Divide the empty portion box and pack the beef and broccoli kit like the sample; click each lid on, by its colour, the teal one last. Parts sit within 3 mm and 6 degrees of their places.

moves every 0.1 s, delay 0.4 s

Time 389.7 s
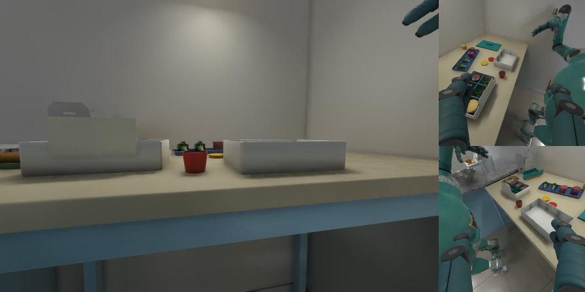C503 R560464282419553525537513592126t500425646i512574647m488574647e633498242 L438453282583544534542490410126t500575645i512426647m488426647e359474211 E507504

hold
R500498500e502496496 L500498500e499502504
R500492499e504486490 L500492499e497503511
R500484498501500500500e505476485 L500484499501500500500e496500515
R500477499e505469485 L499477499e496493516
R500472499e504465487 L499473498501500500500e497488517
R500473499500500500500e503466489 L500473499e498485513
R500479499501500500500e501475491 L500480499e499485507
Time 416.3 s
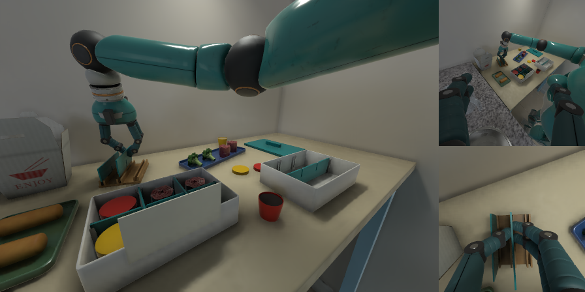C517 R433527354492595530597500524000t500493645i512507646m488507646e510482325 L419448208523544587597490479126t500575645i512426647m488426647e417477107 E454517

R500487500
R500494500 L500500500
hold
hold
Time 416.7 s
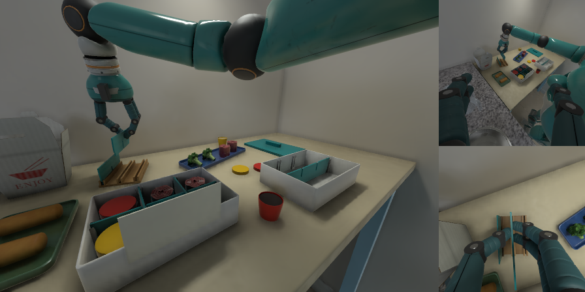C517 R433515354492595530597500524000t500493645i512507646m488507646e510475326 L419448208523544587597490479126t500575645i512426647m488426647e417477108 E454517

hold
B499499497
B498496487
B496491472
B493487458
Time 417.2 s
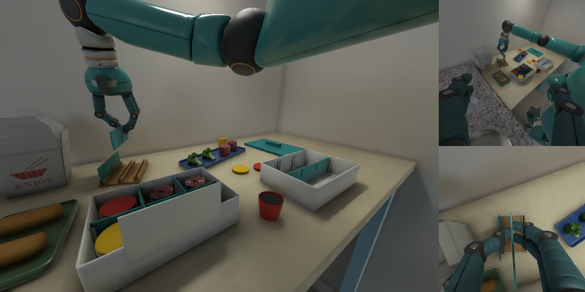C517 R433514354493595530597500524000t500493645i512507646m488507646e510474326 L419448208523544587597490479126t500575645i512426647m488426647e417477108 E454517

B491483446
B489480436
B488479429
B487478426
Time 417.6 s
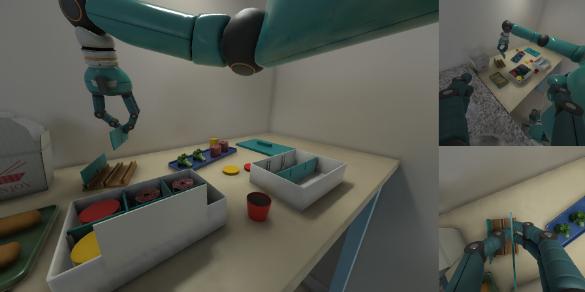C517 R442516354493595530598500522000t500493645i512507646m488507646e518476324 L424450209525544586597490477126t500575645i512426647m488426647e420479108 E454517

B487477425
B487478429
B488480434
B490483442
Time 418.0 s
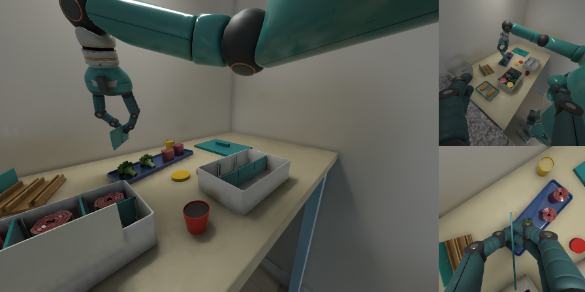C517 R448517357494595530598500519000t500493645i512507646m488507646e523477324 L426452212527544585596490474126t500575645i512426647m488426647e418481112 E454517

B492486453
B494490466
B497494480
hold
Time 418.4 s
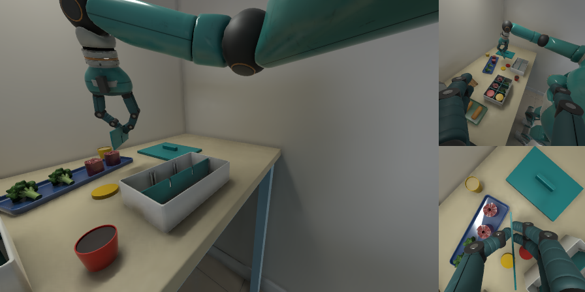C517 R442519357493595530598500521000t500493645i512507646m488507646e517479326 L423453212526544586597490476126t500575645i512426647m488426647e417482111 E454517

hold
Rt500521489i500483492
hold
hold
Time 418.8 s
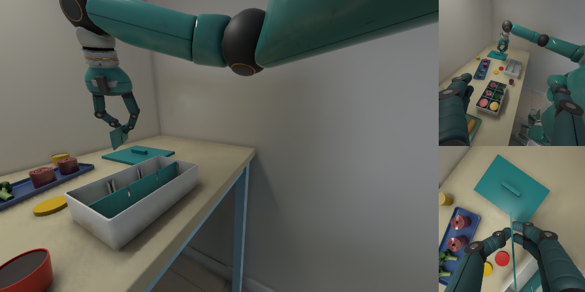C517 R437517352492595530597500524000t500493645i512507646m488507646e513477323 L422451206523544587597490479126t500575645i512426647m488426647e420480105 E454517

hold
hold
hold
R503500497500497500500
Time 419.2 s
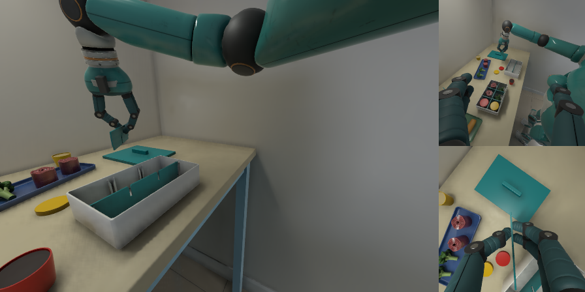C517 R437517352492595530597500524000t500493645i512507646m488507646e513477323 L422451206523544587597490480126t500575645i512426647m488426647e421480105 E454517

R506500494500494500500
R511501491500490500500
R514501488500487500500
R517501486500484500500
R518502484500483500500
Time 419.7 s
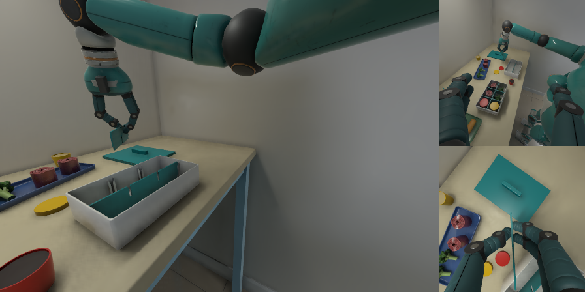C517 R437517351492595530596500527000t500493645i512507646m488507646e515477324 L422451206523544587597490480126t500575645i512426647m488426647e421480105 E454517

R519502483500483500500
R518501484499483500500
R518501484499482499500
R518502484500482499500
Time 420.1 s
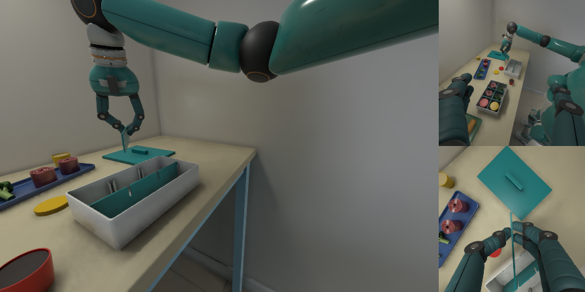C517 R443517346486595528589500546000t500493645i512507646m488507646e525481329 L422451206523544587597490480126t500575645i512426647m488426647e420480105 E454517

R518502484500482500500e524500506
R517502484500483500500
R517503485500484500500
R515505487499485500500
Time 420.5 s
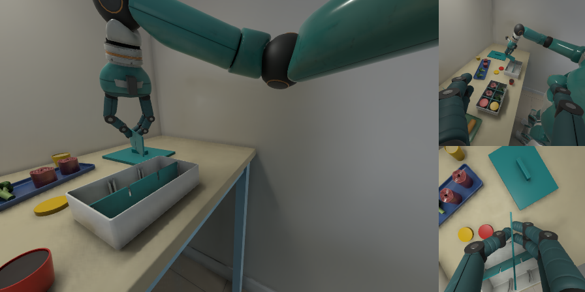C517 R451518338479595523574500568000t500493645i512507646m488507646e535483332 L422451206523544587597490480126t500575645i512426647m488426647e420480105 E454517

R511508491499489500500
R506510494500493500500
R503507497
R501503499i500482491
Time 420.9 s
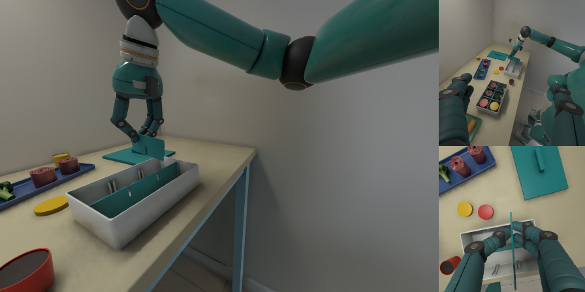C517 R458519332474595517555500584000t500493645i512507646m488507646e545483334 L422451206523544587597490480126t500575645i512426647m488426647e420480105 E454517

hold
hold
R501505498501501499500
R502511497502502499500
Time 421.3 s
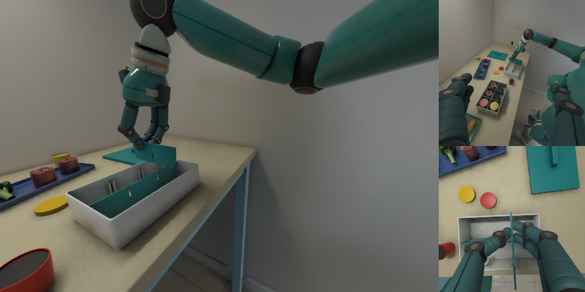C517 R460522329472595515547500588000t500493645i512507646m488507646e547485334 L422451206523544587597490480126t500575645i512426647m488426647e420480105 E454517

R502515498502501499500
R501515499
R500515499
R500516500
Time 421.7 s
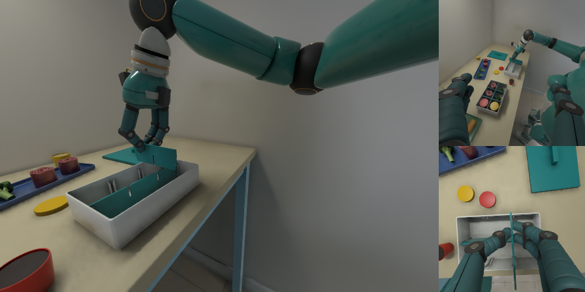C517 R461525329473595516548498588000t500493645i512507646m488507646e547486334 L422451206523544587597490480126t500575645i512426647m488426647e420480105 E454517

R500515500
R500514500
R500514499
R500512499
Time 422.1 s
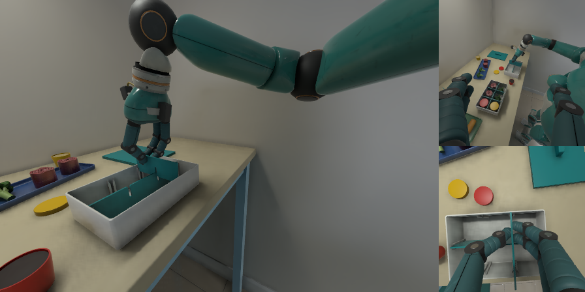C517 R461531328474595517548497588000t500493645i512507646m488507646e548489333 L422451206523544587597490480126t500575645i512426647m488426647e420480105 E454517

R500508499
hold
hold
hold
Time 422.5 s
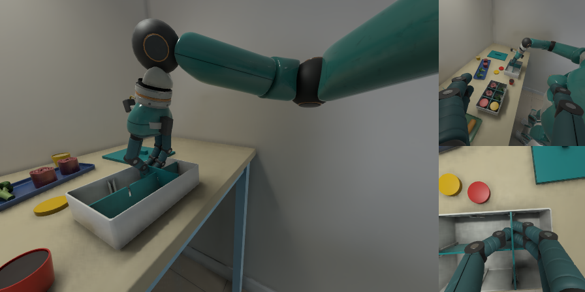C517 R461537328474595517548497588000t500493645i512507646m488507646e548492333 L422451206523544587597490480126t500575645i512426647m488426647e420480105 E454517

Rt500511495i500491496m500492497
Rt500501500i500499500m500499500
Rt500499500i500501500m500501500
Rt500498500i500503500m500503500
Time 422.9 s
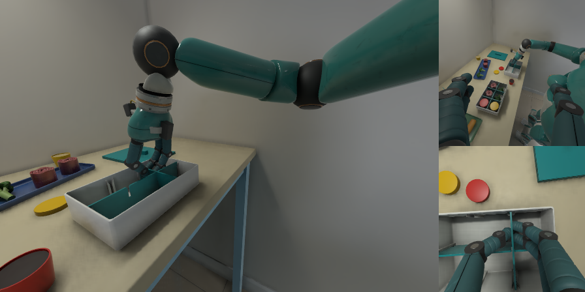C517 R461538328474595517548497588000t500493645i512507646m488507646e548493332 L422451206523544587597490480126t500575645i512426647m488426647e420480105 E454517

Rt500497499i500504499m500504499
Rt500495500i500505500m500505500
Rm500503500
Rt500497500i500502500
R500497500
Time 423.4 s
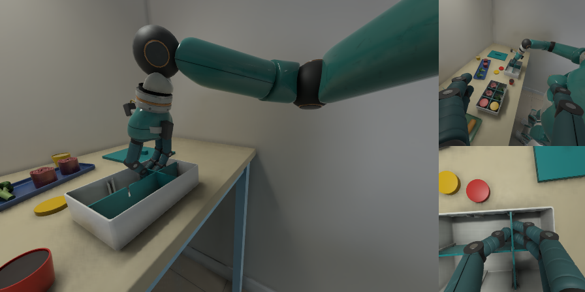C517 R461538328474595517548497588002t500490646i512509647m488510646e548493332 L422451206523544587597490480126t500575645i512426647m488426647e420480105 E454517

R500492500
R500485500
R500479500e497486503
R500478500
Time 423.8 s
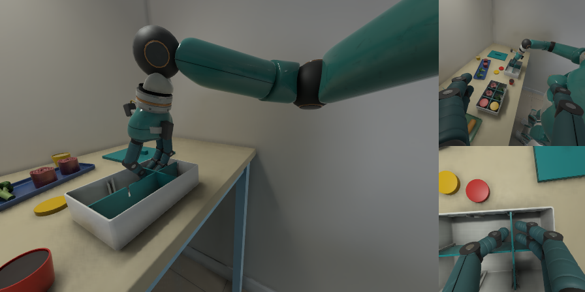C517 R461538328474595517548497588010t500486646i512513646m488513646e548492333 L422451206523544587597490480126t500575645i512426647m488426647e420480105 E454517

R500481501
R500488501
hold
hold
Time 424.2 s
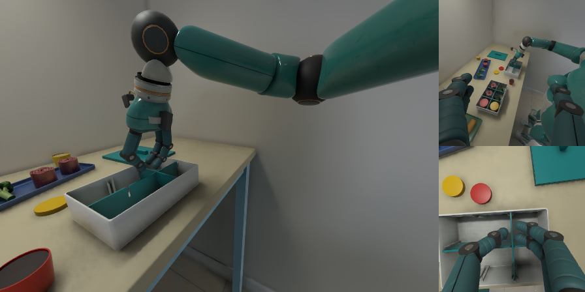C517 R461531328474595518548497588011t500485645i512513646m488513646e548488334 L422451206523544587597490480126t500575645i512426647m488426647e420480105 E454517

hold
B501501503
B502504513
B504509528
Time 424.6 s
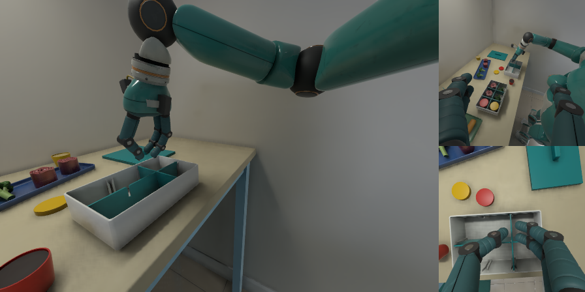C517 R461526329474595517548497588011t500485645i512513646m488513646e547486334 L422451206523544587597490480126t500575645i512426647m488426647e420480105 E454517

B506514542
B507518554
B508521564
R500500499501501500500 B509523571
B509524574
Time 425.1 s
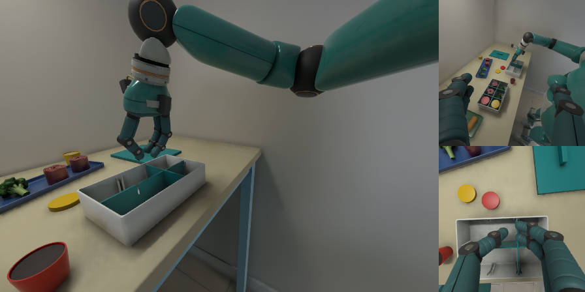C517 R458525328473595516545498589011t500485645i512513646m488513646e541485336 L423450204520544588598491483126t500575645i512426647m488426647e425479101 E454517

R500500499500500500500 B509524575
B509523571
B509521565
B508518556
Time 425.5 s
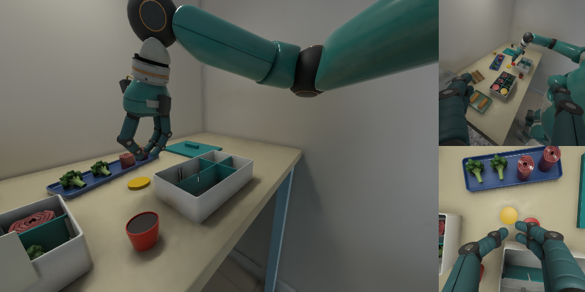C517 R453526324473595517544497590011t500485645i512513646m488513646e534486334 L421451200517544588598490485126t500575645i512426647m488426647e427480096 E454517

B506514545
B504510532
B502505517
hold
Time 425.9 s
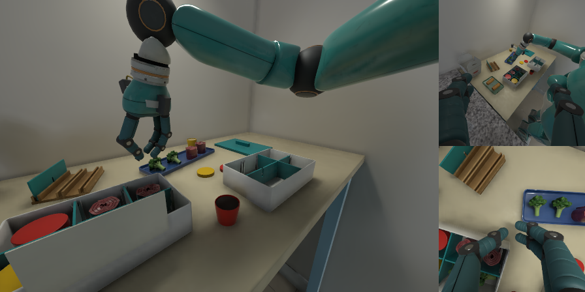C517 R456528325473595517545497589011t500485645i512513646m488513646e538488334 L422453201519544588598490484126t500575645i512426647m488426647e426482098 E454517

hold
hold
hold
hold
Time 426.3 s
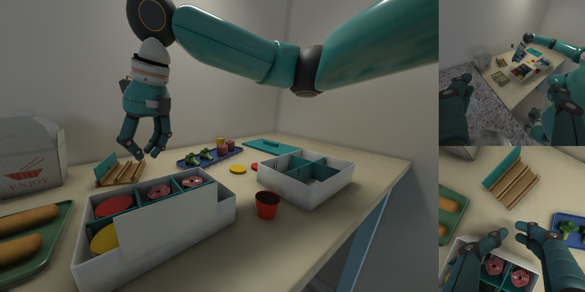C517 R457524330474595518548497587011t500485645i512513646m488513646e543483336 L419448208522544587597490480126t500575645i512426647m488426647e417477107 E454517

hold
hold
R496500502500503500500
R491499505501506501500
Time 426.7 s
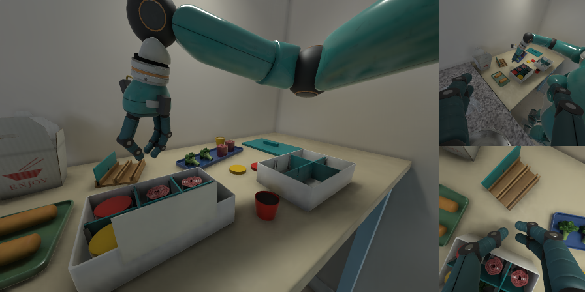C517 R460527329474595518549497587011t500485645i512513646m488513646e547487334 L421451207523544587597490479126t500575645i512426647m488426647e419481106 E454517

R485498508501509502500
R480497511501513502500
R477497513502515502500
R474497514502516502500
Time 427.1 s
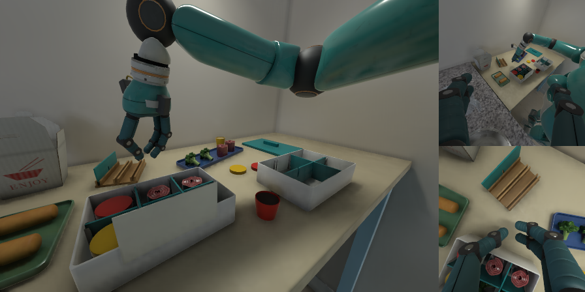C517 R459527329474595519551497586011t500485645i512513646m488513646e545487334 L422451207523544587597490479126t500575645i512426647m488426647e419481106 E454517

R474497514502517502500
R474497514502517503500
R474497515502517503500
R474497515502517502500
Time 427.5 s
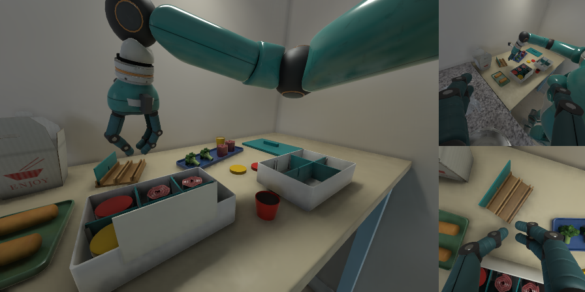C517 R451526335476594526567497574011t500485645i512513646m488513646e535487332 L422451207523544587597490479126t500575645i512426647m488426647e419481106 E454517

R473496514502517502500
R474498514502517503500e470491486
R475500513502516503500
R478501512502514502500
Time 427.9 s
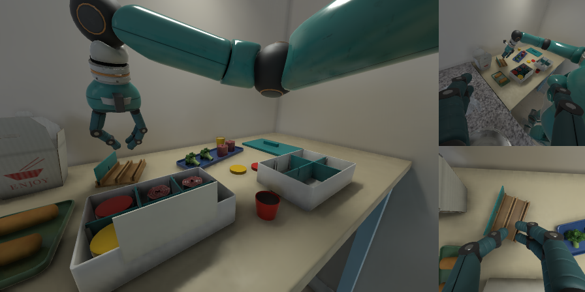C517 R440524341481592533584498555011t500485645i512513646m488513646e522486328 L422451207523544587597490479126t500575645i512426647m488426647e419481106 E454517

R484506508502510502500
R490509506502506501500
R496507503501503501500
hold
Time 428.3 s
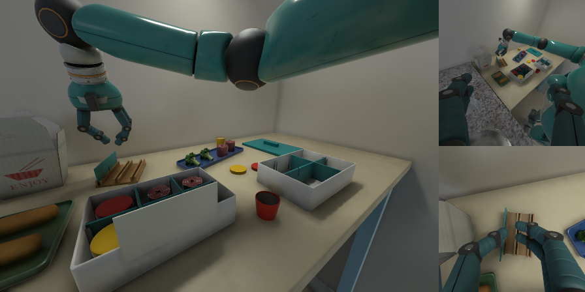C517 R430524347487591540594499533011t500485645i512513646m488513646e509483321 L422451207523544587597490479126t500575645i512426647m488426647e420481106 E454517

hold
hold
R500508500
R500515500
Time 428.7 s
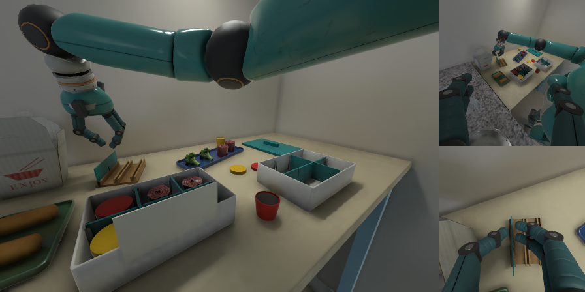C517 R426526350489590543597500525011t500485645i512513646m488513646e506484318 L422451207523544587597490479126t500575645i512426647m488426647e420481106 E454517

R500520500
R500519500
R500518500
R500515500
